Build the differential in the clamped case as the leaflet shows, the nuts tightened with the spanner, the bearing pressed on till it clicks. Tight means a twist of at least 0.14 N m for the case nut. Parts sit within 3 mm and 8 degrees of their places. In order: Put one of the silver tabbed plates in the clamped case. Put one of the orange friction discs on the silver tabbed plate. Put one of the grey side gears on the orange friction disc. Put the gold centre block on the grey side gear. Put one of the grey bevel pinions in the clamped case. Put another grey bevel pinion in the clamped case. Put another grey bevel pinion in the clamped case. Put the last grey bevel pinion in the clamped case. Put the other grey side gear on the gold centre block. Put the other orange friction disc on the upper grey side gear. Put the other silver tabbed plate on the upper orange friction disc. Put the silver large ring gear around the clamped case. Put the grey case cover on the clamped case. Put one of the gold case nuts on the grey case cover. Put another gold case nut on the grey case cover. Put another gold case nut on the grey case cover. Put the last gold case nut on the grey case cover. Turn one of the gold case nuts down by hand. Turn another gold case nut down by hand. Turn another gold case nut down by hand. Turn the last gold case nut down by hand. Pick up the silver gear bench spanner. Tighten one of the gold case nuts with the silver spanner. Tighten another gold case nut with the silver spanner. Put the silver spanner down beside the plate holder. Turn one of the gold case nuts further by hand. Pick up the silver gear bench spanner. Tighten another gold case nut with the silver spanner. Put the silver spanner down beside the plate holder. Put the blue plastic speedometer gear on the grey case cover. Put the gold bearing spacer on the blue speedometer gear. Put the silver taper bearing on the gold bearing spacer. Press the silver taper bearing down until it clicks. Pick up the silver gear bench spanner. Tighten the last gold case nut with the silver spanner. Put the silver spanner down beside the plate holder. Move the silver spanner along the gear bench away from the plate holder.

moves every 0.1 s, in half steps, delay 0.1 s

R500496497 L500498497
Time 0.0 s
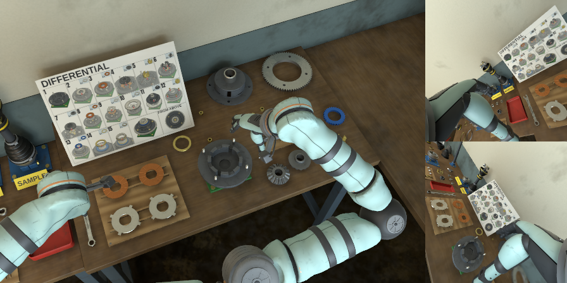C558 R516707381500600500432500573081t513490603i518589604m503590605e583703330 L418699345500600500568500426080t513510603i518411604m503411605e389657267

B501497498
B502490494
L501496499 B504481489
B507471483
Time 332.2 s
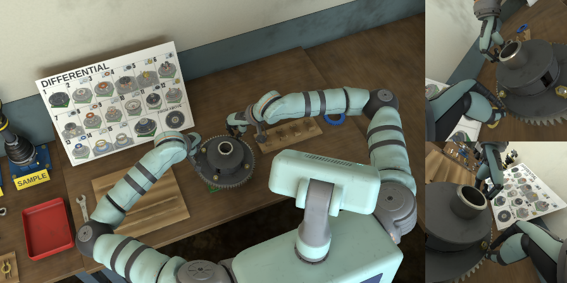C558 R510768427500600500409500542000t514530605i513548605m505537563e605722416 L481768410500600500458500409000t513469605i513452606m506464563e422740335

R491496502
hold
hold
hold
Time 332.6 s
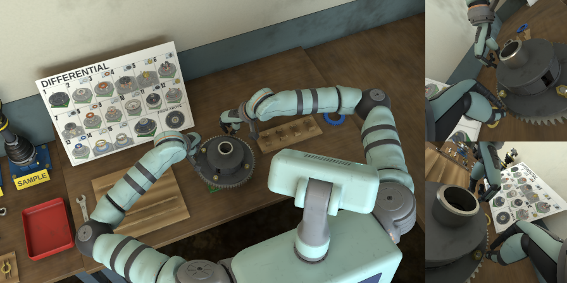C558 R508768428500600500409500542000t513531605i513548605m505537563e604722417 L481768410501600500458500409000t513469605i513452606m506464563e422740335

hold
R508498482
R515498465
R521496470
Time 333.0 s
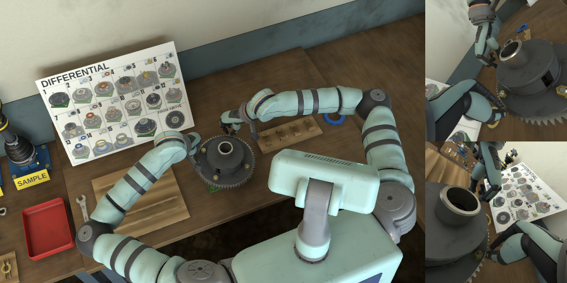C558 R509769426500600500409500542000t513531605i513548605m505537563e605722416 L481769410501600500458500409000t513469605i513452606m506464563e422740335

R525496483
R524498497t504496501
R513498512
R485496522
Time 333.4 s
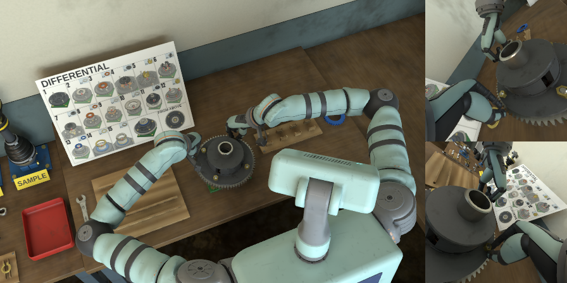C558 R514769424500600500409500542000t513531605i513549606m505537563e609722416 L481768410501600500458500409000t513469605i513452606m506464563e422740335

R462496523t499500500
R469498514t499500500
R489498502
hold
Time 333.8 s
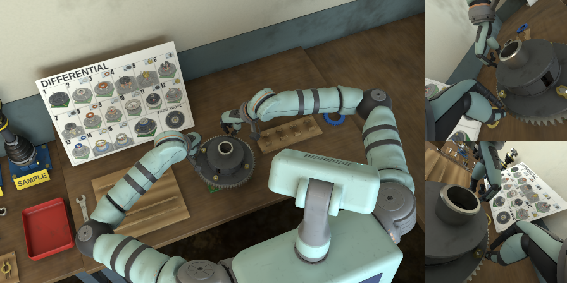C558 R508769428500600500409500542000t513530605i513548606m505537563e603722416 L481769410501600500458500409000t513469605i513452606m506464563e422740335

R503496497
hold
hold
hold
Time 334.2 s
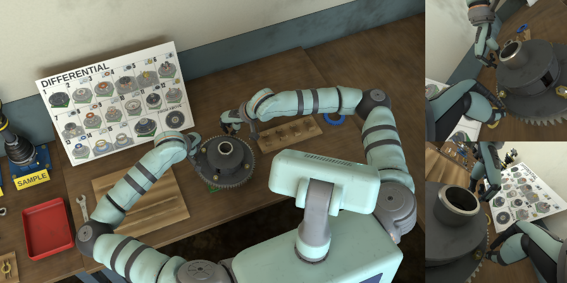C558 R508768428500600500409500542000t512530605i513548606m505537563e604722417 L481768410500600500458500409000t513469605i513452606m506464563e422740335

R501482501 L497482500
R508466503 L492470497
R528464502500498500500 L471474486
R555472499500496500500 L446486470
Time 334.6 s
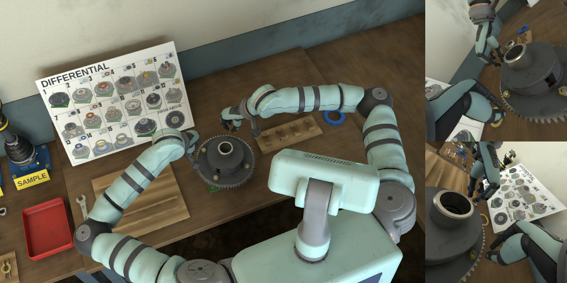C558 R511764429500600500409500541000t512530605i513548606m505537563e606719416 L478765409500600500458500409000t513469605i513452606m506464563e421737333

R582492496500492500500 L426494459
R601512496500490500500e593498475 L413500451
R606528496500490500500 L409504450
R606538496499490499500 L409504450
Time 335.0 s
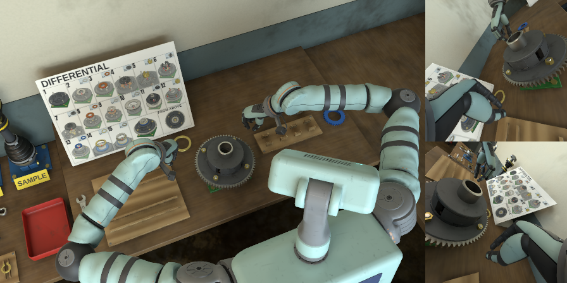C558 R530766429499600500406499535000t512530605i513548606m505537563e626719411 L459765399501600500458501409000t513469605i513452606m506464563e414734315

R606542496499490499500 L411504451e486482421
R605540494499490499500 L416504454e491484430
R604538496499490499500 L437502465
R596538497501492499500 L460502477
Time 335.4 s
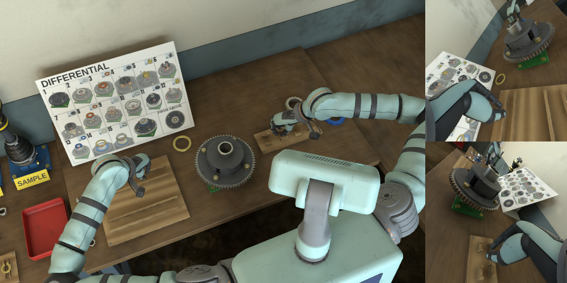C558 R553775428500600500404500528000t512530605i513548606m505537563e645719400 L442766390501600501458501409000t513469605i513452606m506464563e411729299

R567536497501494499500 L481498488
R536530498499496499500
R513516499
L500500500
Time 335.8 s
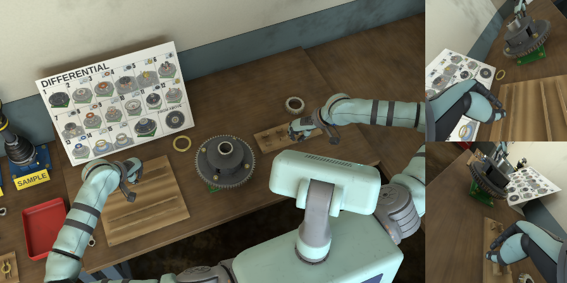C558 R563781428500600500403500525000t512530605i513548606m505537563e650719395 L439766389501600500458500409000t513469605i513452606m506464563e411728297

hold
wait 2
R501498499
Lt500501500i500498500
Lt500510502i499488502
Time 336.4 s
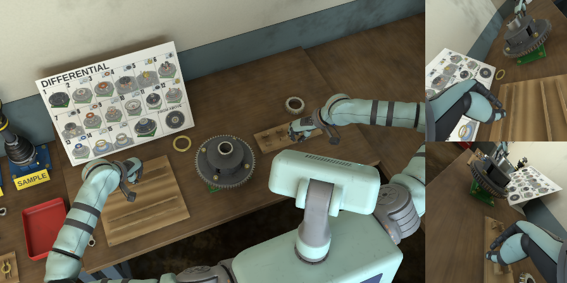C558 R563781428500600500403500525000t512530605i513548606m505537563e650719395 L439767389500600500458500409000t513469605i513451606m506464563e411728297

Lt500522502i499481502
Lt500529501i498468499
Lt501528498i500476498
Lt501520497i501486498
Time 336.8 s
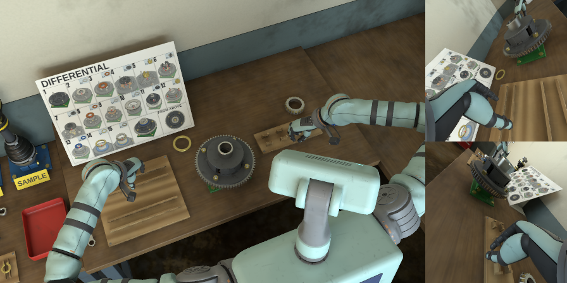C558 R563781428500600500403500525000t512530605i513548606m505537563e650719395 L439767389501600500458500409042t513497606i512421606m506464563e411728297

Lt500513497i501490497
hold
hold
hold
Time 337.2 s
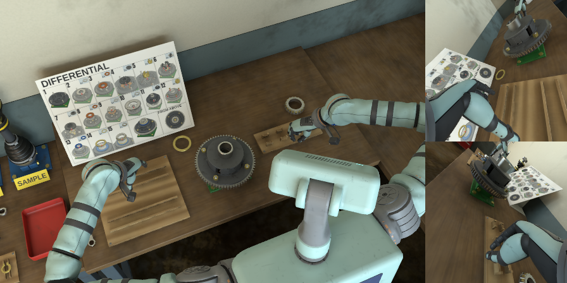C558 R563781428500600500403500525000t512530605i513548606m505537563e650719395 L439767389501600500458500409059t513510603i512411604m506464563e411728297

hold
L489502491500506500500t500498501i500506502
L474508483500514500500t500493501i500513496
L452520473499526499500t500490498i500516489
L434528465500538497500t500489494i500513487
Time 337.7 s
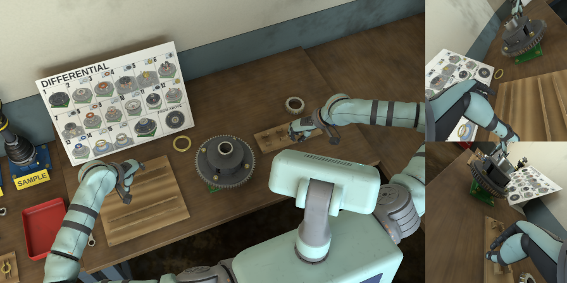C558 R563781428500600500403500525000t512530605i513548606m505537563e650719395 L435768386501600500451500413051t513507604i512422603m506464563e411729295

L423534459500544497500i501509491
L417536456499546499500i501510497
L417536456497546497500t501499490i501510499
L419536457497546497500t500498488i501505500
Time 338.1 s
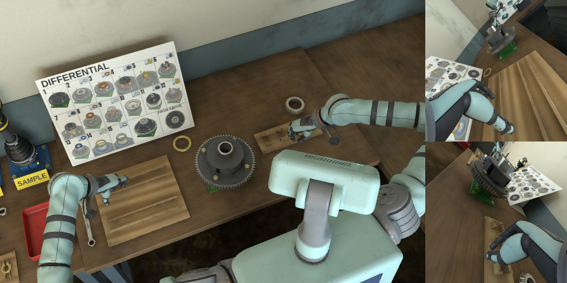C558 R563781428500600500403500525000t512530605i513548606m505537563e650719395 L418776378503600499425502434032t513495602i513437592m506464563e412735294

L423534459499544499500t500491491i500504500
L430532461497542500500t500490495i500502500
L446522470497532500500t500490497
L466512480499520501500t500495499
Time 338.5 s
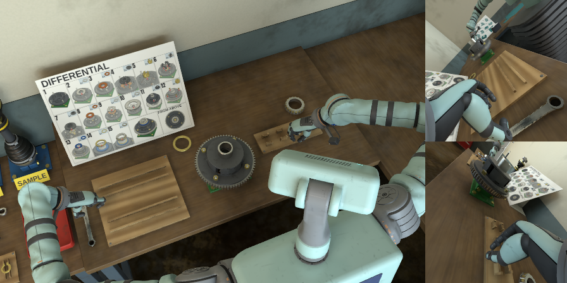C558 R563781428500600500403500525000t512530605i513548606m505537563e650719395 L402784369506600497408504460020t513486591i514442592m506464563e413739302

L485504489
Lt501498500
L501496499499502501500t501500500i500501500
Lt500498499i500503499m500500498
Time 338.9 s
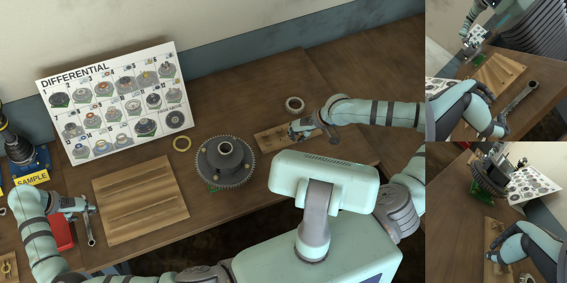C558 R563781428500600500403500525000t512530605i513548606m505537563e650719395 L399786368505600496406503466016t514481591i514442592m506464563e413739304

Lt500498500i500500499m499500500
Li500499500
Lm500500501
hold
L501498499
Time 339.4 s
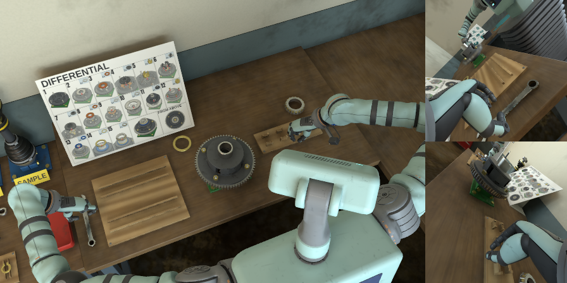C558 R563781428500600500403500525000t512530605i513548606m505537563e650719395 L399785368505600496406503466013t514479591i514442591m505464562e413739304

L501508499
L501516499500498500500
L501522499
L500522500
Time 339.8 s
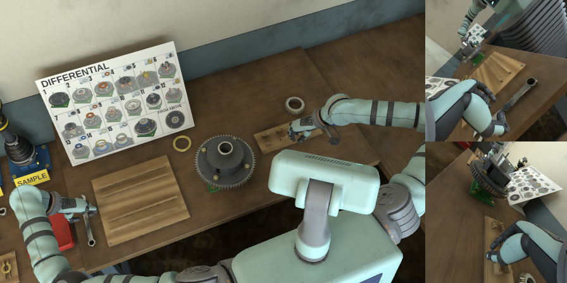C558 R563781428500600500403500525000t512530605i513548606m505537563e650719395 L398789368505600496406503466013t514479591i514442591m505464563e413741304

L501518499
L501514499
hold
hold
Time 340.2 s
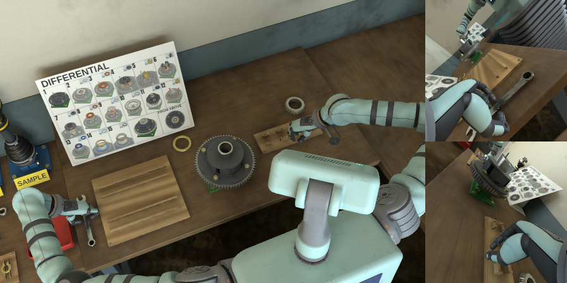C558 R563781428500600500403500525000t512530605i513548606m505537563e650719395 L398793368505600496406503466013t514479590i514442591m505464563e414743305

Lt500498500i500503500
Lt501495500i501505500
hold
Li501505500
Li500505500
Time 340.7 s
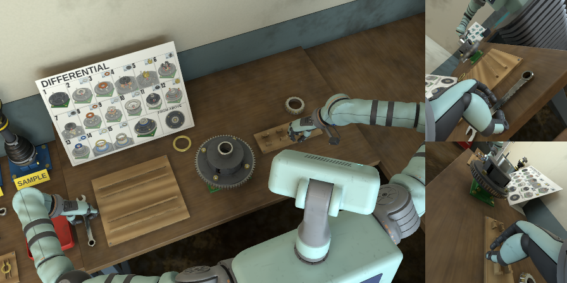C558 R563781428500600500403500525000t512530605i513548606m505537563e650719395 L398793368505600496406503466007t514475590i515447592m505464563e414743305

Lt500498500i500505500
Lt500498500i500505500
Lt500501500i500501500
Lt500499499i500502498m500500498
Lt500498499m500500497
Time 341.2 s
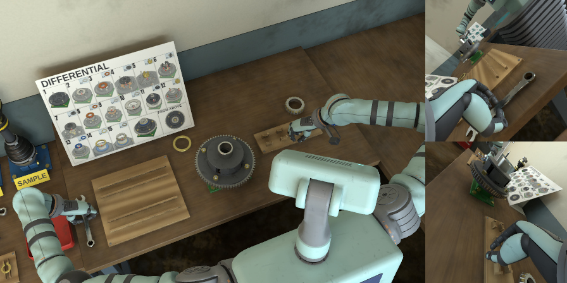C558 R563781428500600500403500525000t512530605i513548606m505537563e650719395 L398793368505600496406503466004t515474590i515451592m505464562e414743305

Lt501496499i501504499
Lm500500497
hold
Lt500496499m500500497
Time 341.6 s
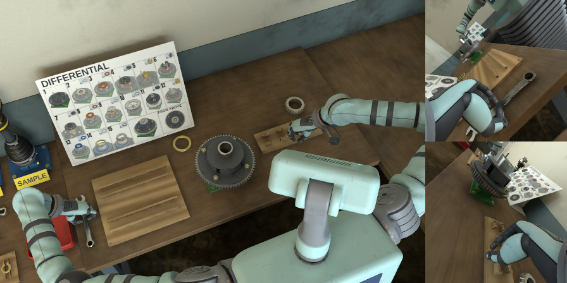C558 R563781428500600500403500525000t512530605i513548606m505537563e650719395 L398793368505600496406503466003t515474590i516452592m505463558e414743305

hold
Lm500500497
L503492497
L503486497
L503482500i500504498m500499499
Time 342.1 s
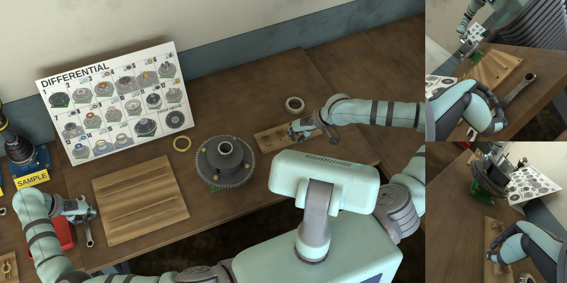C558 R563781428500600500403500525000t512530605i513548606m505537563e650719395 L398792368505600496406503466003t515473590i516452592m505463555e414742305

L504478499
L504476499
L504476499
L504480499
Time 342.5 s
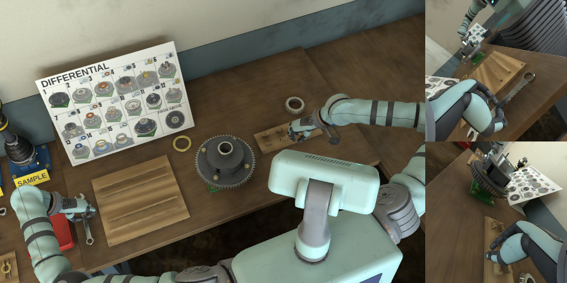C558 R563781428500600500403500525000t512530605i513548606m505537563e650719395 L399787368505600496406503466003t515473590i515452592m505463554e413740304

L503482500
L501488499
hold
hold
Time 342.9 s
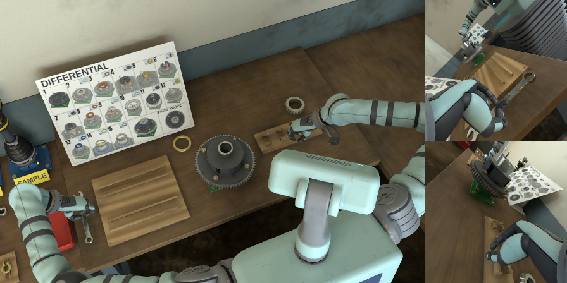C558 R563781428500600500403500525000t512530605i513548606m505537563e650719395 L399786368505600496406503466003t515473590i515452592m505463554e413739304

hold
hold
hold
hold
L504496499
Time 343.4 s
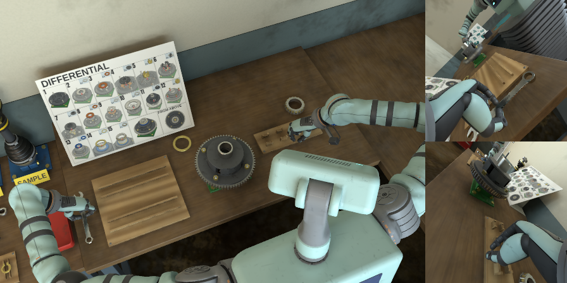C558 R563781428500600500403500525000t512530605i513548606m505537563e650719395 L399786368505600496406503466003t515473590i515452592m505463554e413739304

hold
hold
hold
L506492500
L513490502
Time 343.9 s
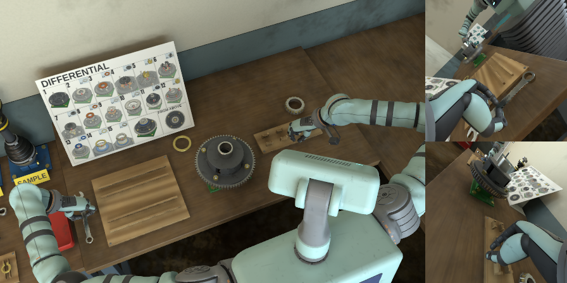C558 R563781428500600500403500525000t512530605i513548606m505537563e650719395 L399785368505600496406503466003t515473590i515452592m505463554e413739304

L520488504
L524488506
L531490505500498503500
L539492505
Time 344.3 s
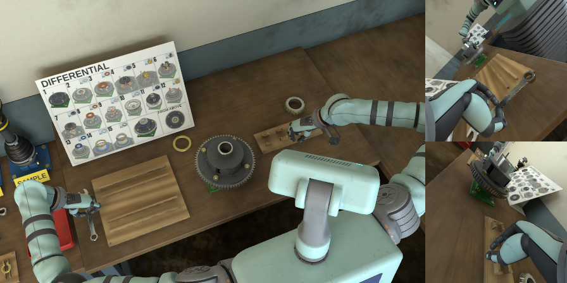C558 R563781428500600500403500525000t512530605i513548606m505537563e650719395 L404784370504600496406502465003t515473590i515452592m505463554e413738302

L545494505499500501500
L548496505499500501500
L549496507499498501500
L549496507497498503500
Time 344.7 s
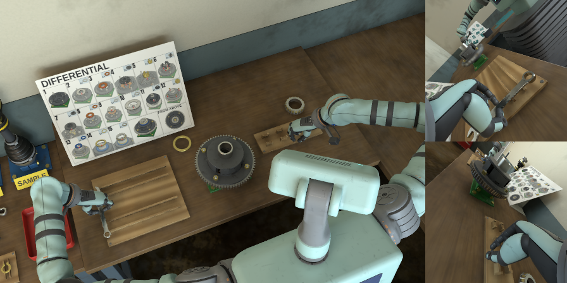C558 R563781428500600500403500525000t512530605i513548606m505537563e650719395 L414783372502600494407500464003t515473590i515452592m505463554e412738299

L551498506
L548498505499500501500
L537500505
L527506503500500500500
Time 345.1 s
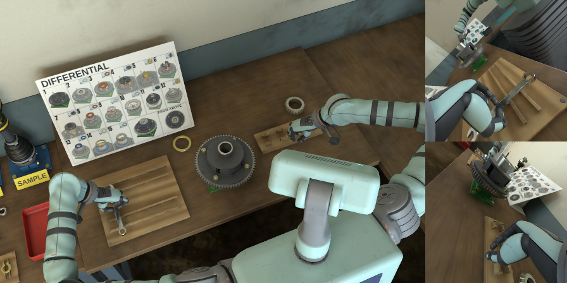C558 R563781428500600500403500525000t512530605i513548606m505537563e650719395 L424784373501600493407498464003t515473590i515452592m505463554e413739299

L514512501
L504514499
L500514497
L500510497
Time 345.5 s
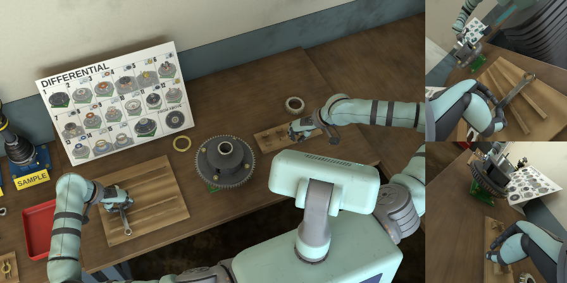C558 R563781428500600500403500525000t512530605i513548606m505537563e650719395 L426788373501600493407498464003t515473590i515452592m505463554e413741299

L501504499
hold
hold
hold
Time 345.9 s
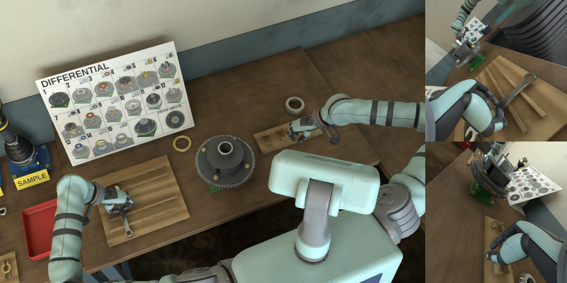C558 R563781428500600500403500525000t512530605i513548606m505537563e650719395 L426789373501600493407498464003t515473590i515452592m505463554e413742299

Lt500498499i500502499
Lt500500499i500501500
Lt500501500i500499500
Lt500502500i500498500
Lt500503500i500497500
Lt500503500i500497500
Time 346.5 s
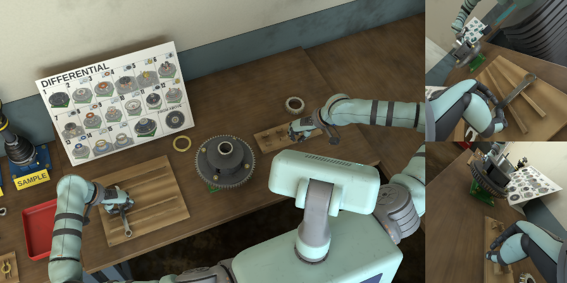C558 R563781428500600500403500525000t512530605i513548606m505537563e650719395 L426788373501600493407498464005t514475590i515451592m505463554e413742299

Lt499507500i498490499m500501503
Lt499510500i498487499m500500505
Lt499507500m500500505
Lm500500505
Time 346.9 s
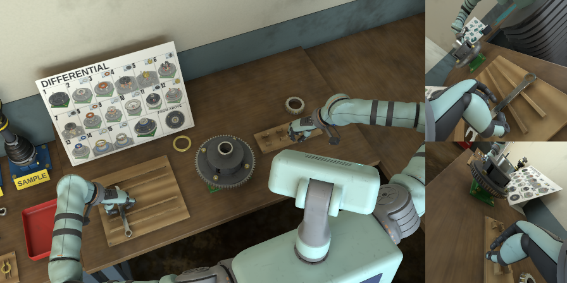C558 R563781428500600500403500525000t512530605i513548606m505537563e650719395 L426788373501600493407498464020t514484590i514439591m505463558e413742299

hold
hold
Lm500500501
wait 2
R500492497 L500494497
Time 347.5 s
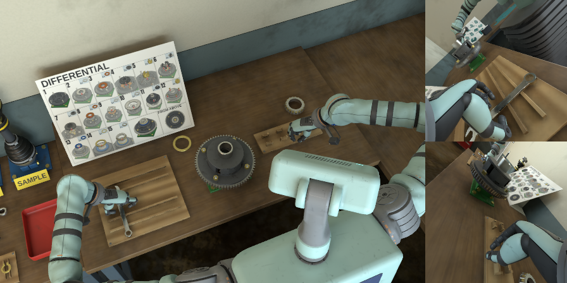C558 R563781428500600500403500525000t512530605i513548606m505537563e650719395 L426788373501600493407498464023t513485590i513436591m505463562e413742299

R500482497e499494499 L500482497e503488503
R501468499501500501500e500484494 L503468497501500501500e505472503
R503456497e499476493 L503456497e508462503
R503450495e496472493 L502448496e510458505
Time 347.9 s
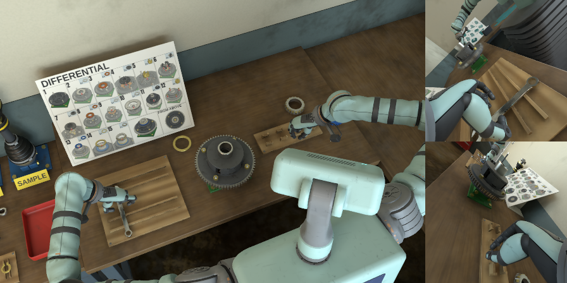C558 R563775428499600501403499525000t512530605i513548606m505537563e651715393 L426782373500600493407498464023t513485590i513436591m505463562e414736299

R502444496e496466493 L500442497e508452506
R500448500e495468494 L501448499e508456506
R500458500e495472494 L501458499e510464505
R500460500e495470494 L500460500e510464505
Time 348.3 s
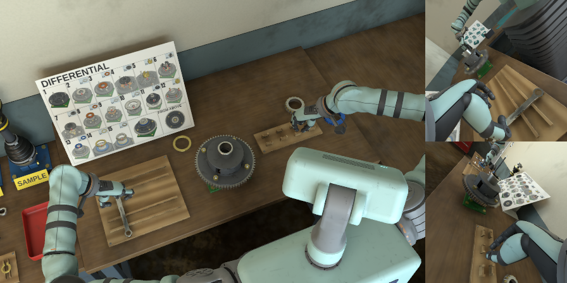C558 R563764428499600500403499525000t512530605i513548606m505537563e650707391 L426771373500600493407498464023t513485590i513436591m505463562e416726299

R501458499e495468494 L500458500e510460505
R500458497e495470494 L501456499e510462505
R500454497e495468494 L503454497e508460503
R501456499e496468496 L501458499e508460503
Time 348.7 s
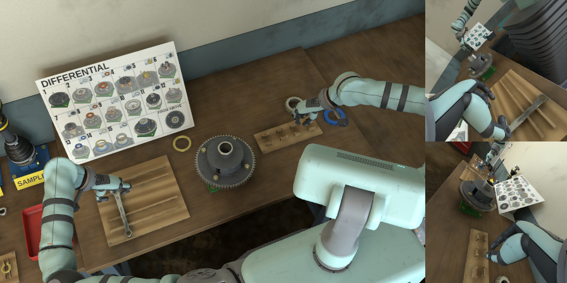C558 R562755428499600500403499525000t512530605i513548606m505537563e650699390 L426762373500600493407498464023t513485590i513436591m505463562e417717300

R501462499e496472496 L501460499e508464506
R501464499e496472496 L500462500e510466505
R501462499e495470497 L501462499e508464506
R501462499e495472497 L501462499e508464506
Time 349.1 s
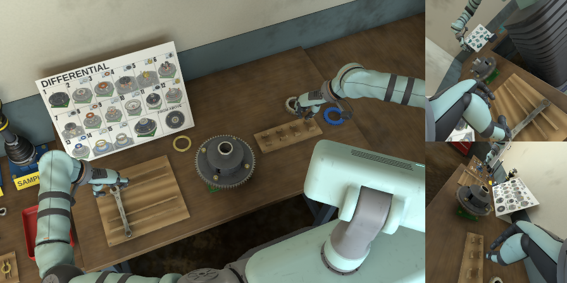C558 R563747428499600500403499525000t512530605i513548606m505537563e649692388 L426754373500600493407498464023t513485590i513436591m505463562e419709300

R501464499e495474497 L500462497e508466506
R501468499e493478495 L500468497e509468508
R500480497e493486498 L501482499e509478508
Re494498500
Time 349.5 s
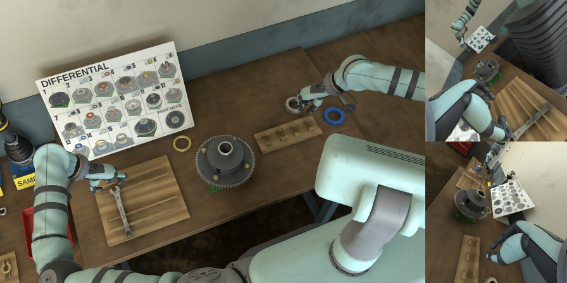C558 R563741428500600500403499525000t512530605i513548606m505537563e648687387 L426748373500600493407498464023t513485590i513436591m505463562e421702301

R500500500
hold
R501494499500500500500
L501494499500500500500
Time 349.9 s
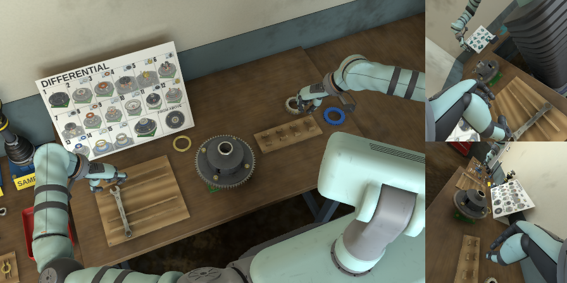C558 R562741428500600500403500525000t512530605i513548606m505537563e648688387 L426749374500600493407498464023t513485590i513436591m505463562e421702301

L502494496 B500498500
B500488500
B501473500
B501460500
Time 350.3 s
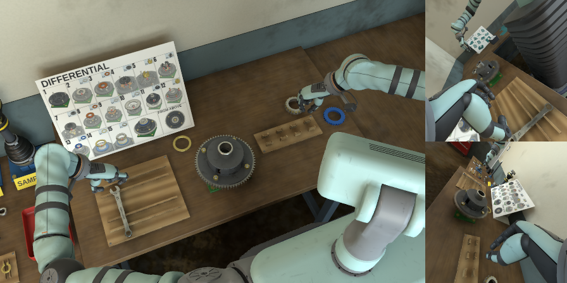C558 R566740429501600501403500525000t512530605i513548606m505537563e654688389 L429749374501600493407499464023t513485590i513436591m505463562e426702303

L519490507499500501500 B501454500
B501456500
R501496499500500500500 B501468500
B500484500
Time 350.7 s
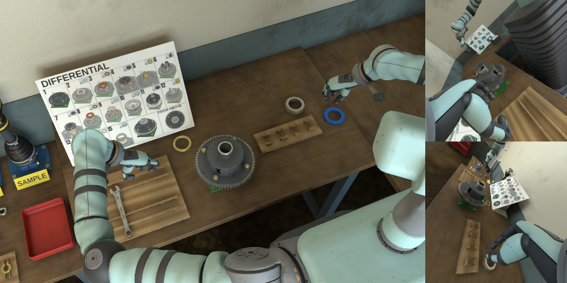C558 R587742438499600500403499525000t512530605i513548606m505537563e670688396 L450747383499600492407497464023t513485590i513436591m505463562e443702310

hold
hold
hold
hold
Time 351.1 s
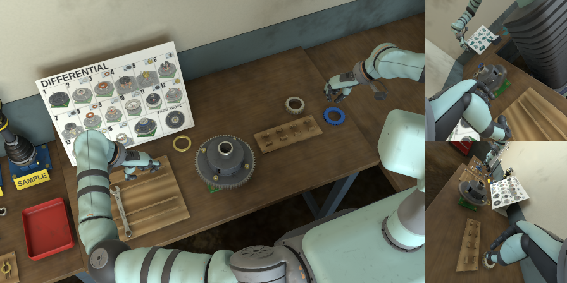C558 R583741436501600500403500525000t512530605i513548606m505537563e670688396 L446749381501600493407499464023t513485590i513436591m505463562e443702310

L515490505
hold
hold
hold
